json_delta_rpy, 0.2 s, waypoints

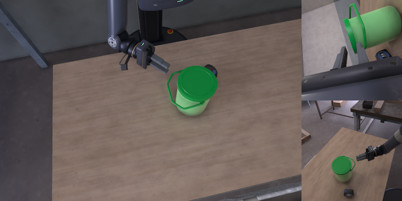R 560 -78 172, 72 69 -12, -9 -8 -99, 26. Camera 991 -203 807, -44 6 -90, 21 98 -3

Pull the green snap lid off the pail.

{"arm": {"position": {"x": 6.5, "y": 12.9, "z": -3.2}, "rotation": {"roll": 0.3, "pitch": -0.2, "yaw": 0.0}}}
